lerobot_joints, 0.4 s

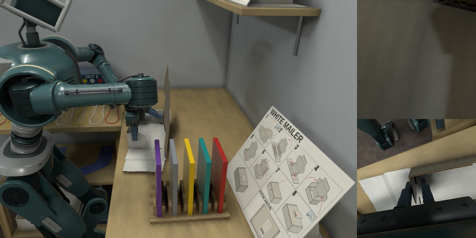R joints 95 12 -108 110 -93 72 -71, 344 12 62, 1 1 -100, 19 98 2, 22. L joints 69 67 -110 123 -19 -41 101, 477 218 45, 84 -28 -47, 31 95 -2, 2. Torso joints 389. Base. Camera 294 -1061 664, 19 88 -44, 98 -20 2
{"right_j1.pos": 94.5, "right_j2.pos": 12.3, "right_j3.pos": -108.3, "right_j4.pos": 109.8, "right_j5.pos": -92.6, "right_j6.pos": 71.6, "right_j7.pos": -71.4, "right_grip.pos": 20, "left_j1.pos": 68.8, "left_j2.pos": 66.9, "left_j3.pos": -110.0, "left_j4.pos": 122.8, "left_j5.pos": -18.6, "left_j6.pos": -41.2, "left_j7.pos": 101.1, "left_grip.pos": 2, "t1.pos": 389.1, "forward.pos": 0.0, "left.pos": 0.0, "turn_left.pos": 0.0}

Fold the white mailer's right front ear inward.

{"right_j1.pos": 98.9, "right_j2.pos": 24.2, "right_j3.pos": -103.6, "right_j4.pos": 120.8, "right_j5.pos": -91.6, "right_j6.pos": 69.6, "right_j7.pos": -49.1, "right_grip.pos": 47, "left_j1.pos": 67.4, "left_j2.pos": 66.8, "left_j3.pos": -109.5, "left_j4.pos": 122.6, "left_j5.pos": -21.4, "left_j6.pos": -42.1, "left_j7.pos": 102.8, "left_grip.pos": 0, "t1.pos": 386.6, "forward.pos": 0.0, "left.pos": -0.2, "turn_left.pos": 0.0}
